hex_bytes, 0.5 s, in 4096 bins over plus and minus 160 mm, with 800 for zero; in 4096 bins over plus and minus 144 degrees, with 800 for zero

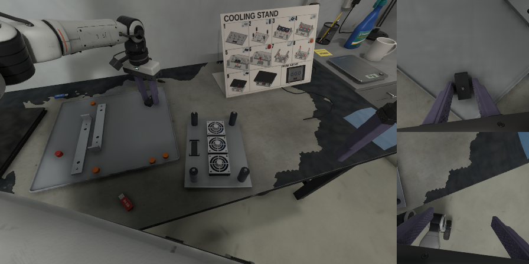R 366 300 162, 0 100 0, 97 0 -25, 128. L -194 450 526, 0 100 0, -91 0 42, 42. Base. Head 15 52. Camera 468, 0 78 62, 100 0 0

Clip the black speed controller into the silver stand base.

800800800800800800000800800800800800800DE5800800800800800
